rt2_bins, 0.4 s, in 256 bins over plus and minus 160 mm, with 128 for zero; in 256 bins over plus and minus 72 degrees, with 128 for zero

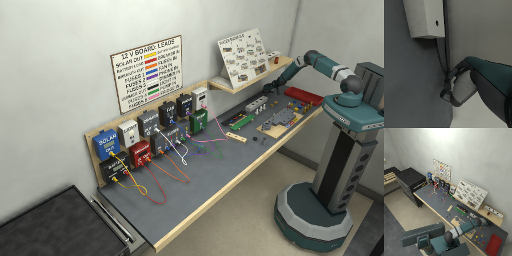R 108 -732 859, -46 -43 -78, 73 -69 -5, 2, tips 18 34 106, 18 59 107, 7 44 68. Base. Camera 1296 1118 1951, -22 -79 -57, -96 27 0

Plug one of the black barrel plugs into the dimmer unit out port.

0 128 128 132 128 128 128 255 127 125 130 127 132 131 128 128 126 128 128 128
